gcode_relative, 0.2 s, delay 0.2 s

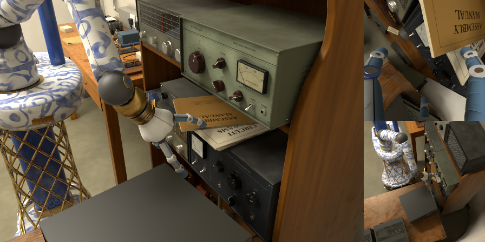R 528 329 128, 1 59 -81, 87 39 30, 142, tips 0 -82 147, 71 40 147, -71 41 147. Camera 1143 2 608, -76 41 -50, 49 87 -3

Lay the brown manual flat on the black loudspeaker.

G4 P0
